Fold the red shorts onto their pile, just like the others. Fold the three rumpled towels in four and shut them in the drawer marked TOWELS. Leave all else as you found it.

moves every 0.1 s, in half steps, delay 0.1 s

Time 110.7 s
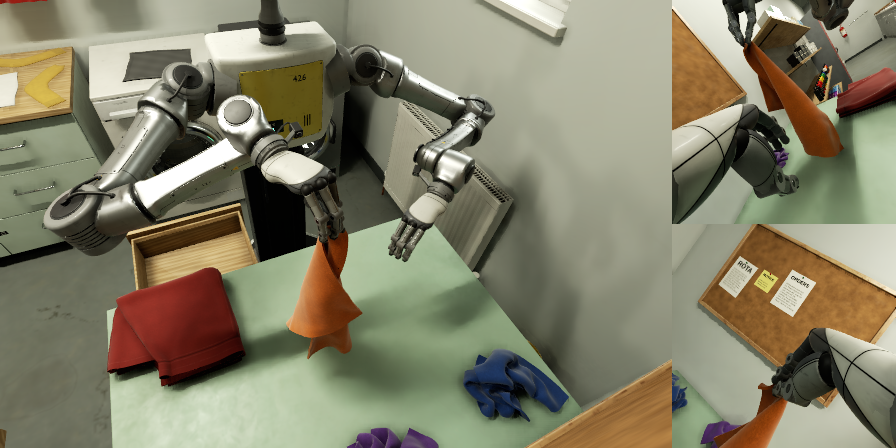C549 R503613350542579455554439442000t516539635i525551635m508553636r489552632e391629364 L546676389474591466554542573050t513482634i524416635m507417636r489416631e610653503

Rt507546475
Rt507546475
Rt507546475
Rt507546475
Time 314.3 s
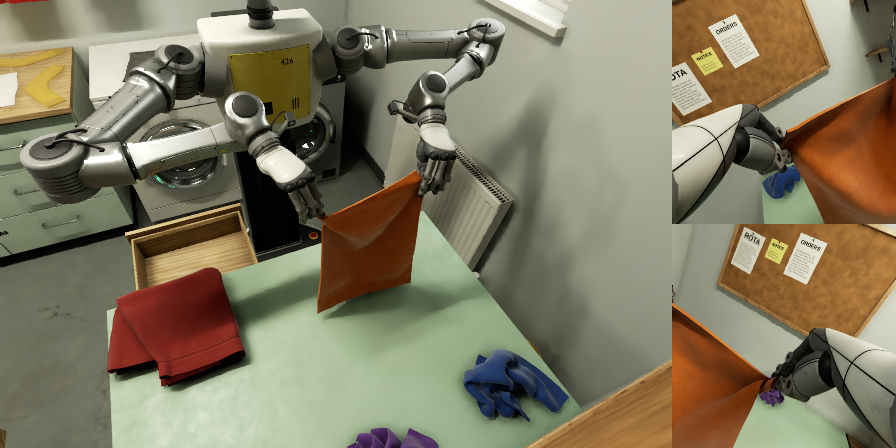C549 R493636380537589474549458424000t518547633i527557637m506546631r489551631e378615384 L556642406492589456480542589000t519449633i527440637m505459630r489449632e607606523

R511530471t505539477 L511530471t505464478
R512532465t505539477 L513532465t505464478
R513530461502500500500t505539477 L515530460500500500500t505464478
R516526456502500502500t505539477 L516526458502500502500t505464478
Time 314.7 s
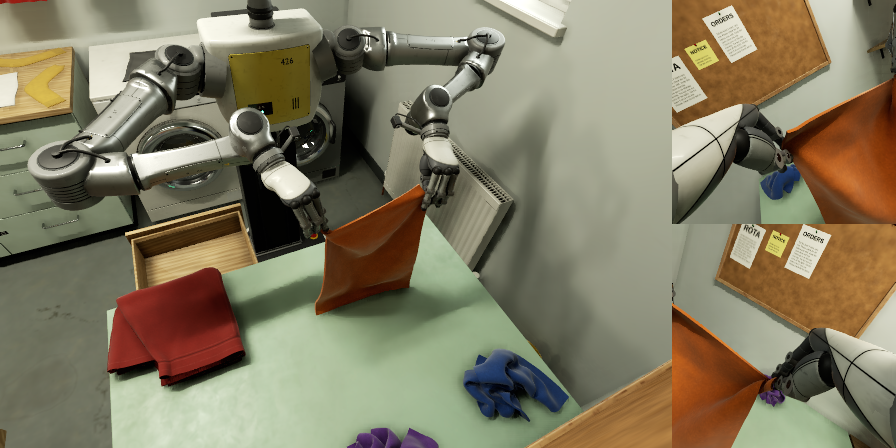C549 R496643373537590475549458424000t518547633i527557637m506546631r489551631e378620384 L558649400492590456480542589000t519449633i527440637m505459630r489449632e607612518

R517524454502500502500t505539477e512508498 L518524456t505464478
R518524456502500502500t505539477e514508497 L518524456502500500500t505464478
R518526456t505539477e512510498 L518526456504500499500t505464478
R516530458502500500500t505539477e518520499 L516528458t505464478
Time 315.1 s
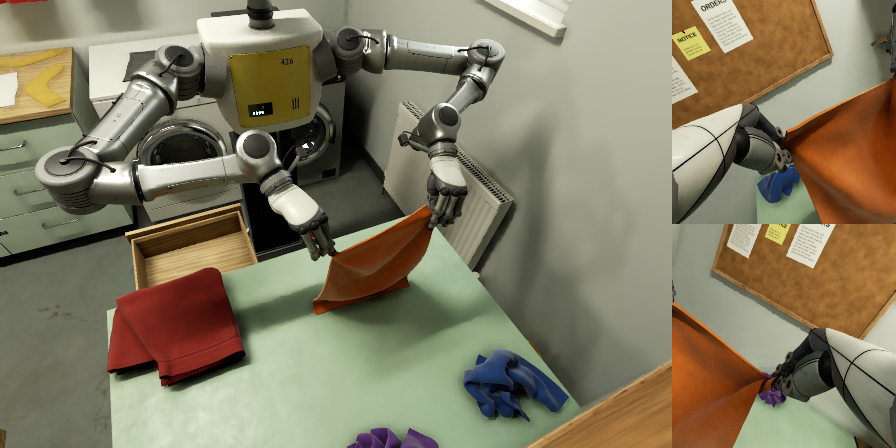C549 R500648364535591477550461423000t518547633i527557637m506546631r489551631e380622383 L562655390492590458480540590000t519449633i527440637m505459630r489449632e607617511

R515534460502500502500t505539477e518522499 L515532462502500502500t505464478
R513536463504500501500t505539477e518520499 L513536465502498502500t505464478
R513538465t505539477 L513538465502498502500t505464478
R512540467502500502500t505539477 L513540465502500500500t505464478
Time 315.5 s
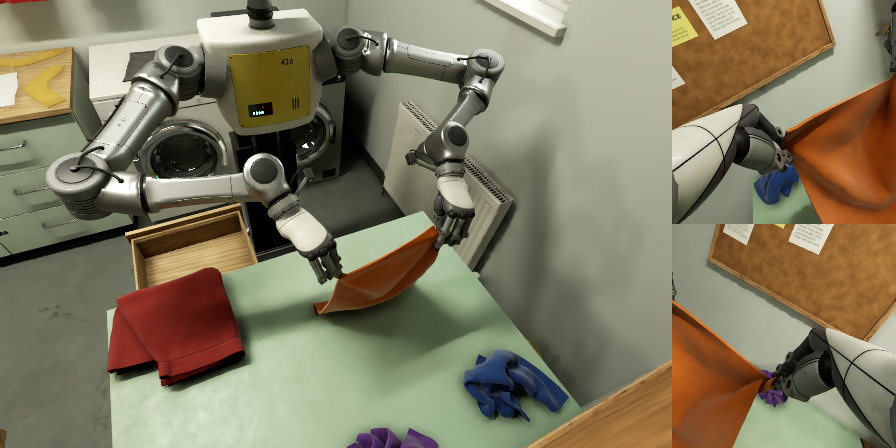C549 R503656355534592479551463422000t518547633i527557637m506546631r489551631e383626383 L566662382491591461479537591000t519449633i527440637m505459630r489449632e606621504

R512542467502502502500t505539477 L513540465504500499500t505464478
R514542467502502502500t505539477 L514540467t505464478
R514542467502500502500t505539477 L514540467502500500500t505464478e490518467
R512540467t505539477 L512540469502500502500t505464478e486520462
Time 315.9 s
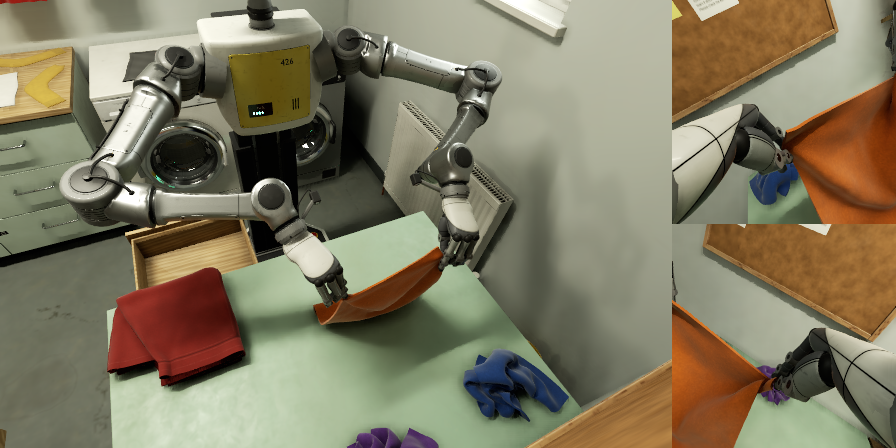C549 R506664349533593481551466421000t518547633i527557637m506546631r489551631e387630383 L569670375491592463479534592000t519449633i527440637m505459630r489449632e604626498

R512540467502500500500t505539477 L512540467502500502500t505464478e484524462
R512540467502500502500t505539477 L512542469502498500500t505464478
R512542469502500502500t505539477 L512542467502500500500t505464478
R512542467502502502500t505539477 L514542469504500499500t505464478
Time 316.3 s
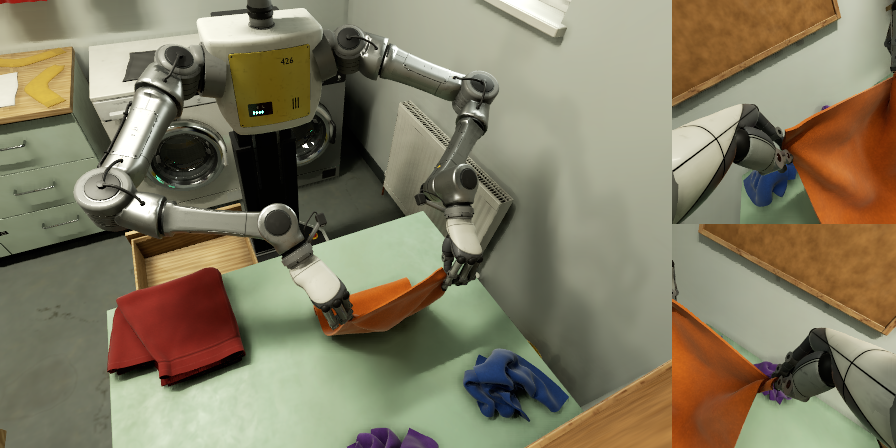C549 R510674340531593483552468421000t518548633i527557637m506546631r489551631e392634383 L572680367490593465479532592000t519449633i527440637m505459630r489449632e601630492

R512542467t505539477e533516500 L514540467t505464478
R512542467502500500500t505539477e533514500 L512540469502498502500t505464478
R512542469502500502500t505539477e533522504 L510542469502498502500t505464478
R510542469502500502500t505538477e534524506 L510542469504500499500t505464478
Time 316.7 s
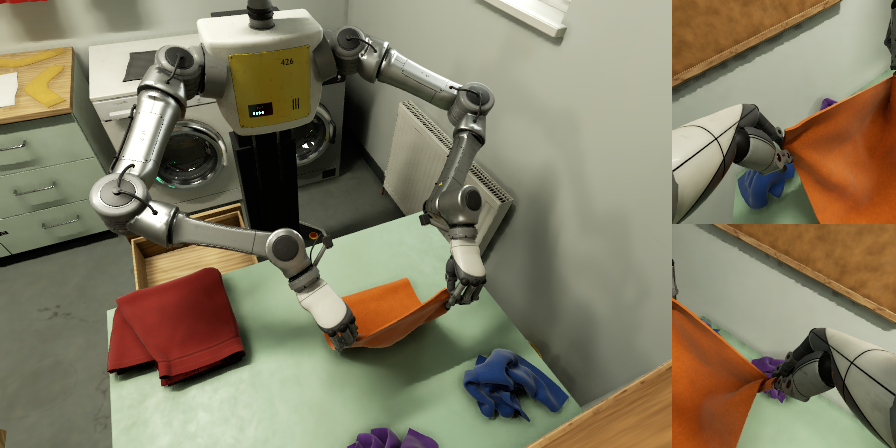C549 R513684333530594485552470420000t518548633i527557637m506547631r489551631e397638383 L575690360489594468479530593000t519449633i527440637m505459630r489449632e598635485

R511542471502500502500t505538477e536520505 L513542471504500499500t505464478
R511540471t505538477e538518505 L511540471t505464478
R509538474502502500500t505538477 L509538474502498500500t505464478
R506530480t505538477 L508530480t505464478
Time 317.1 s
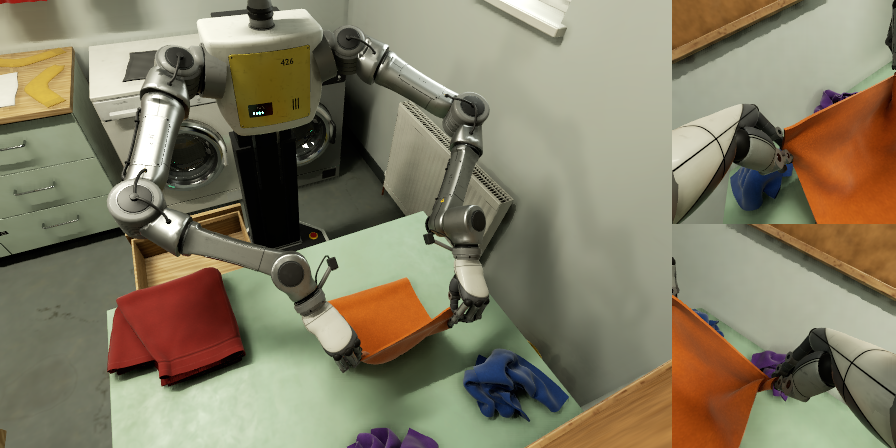C549 R515692327529595487553473419000t518548633i527557637m506547631r489551631e403641384 L578698354489595470479527594000t519449633i527440637m505459630r489449632e593638478

R504522487500502502500t505538477 L506520487500500500500t505464478
R501510494500500502500t505538477 L501510494500500500500t505464478
R500500500500500500500t505538477 Lt505464478
Rt505538477 Lt505464478
